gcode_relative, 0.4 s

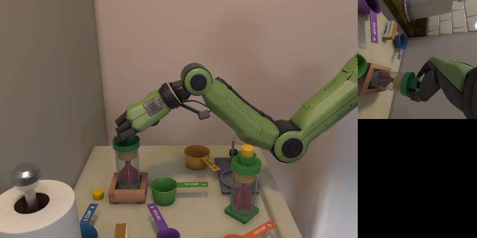R 718 -126 183, 59 -45 -67, 61 79 0, 27, tips 15 17 124, 15 75 125, 7 43 74, -10 40 66. Base. Camera 605 606 553, -2 -91 -41, -100 2 0

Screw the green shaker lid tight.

G91 G1 X0.8 Y-0.7 Z-0.2 A6.4 B7.6 C-5.1 S8.8
M100 (thumb) 1.1 8.3 -1.4
M100 (index) 1.0 -10.4 -1.9
M100 (middle) -0.4 -0.4 -2.1
M100 (ring) 0.9 0.0 -1.2
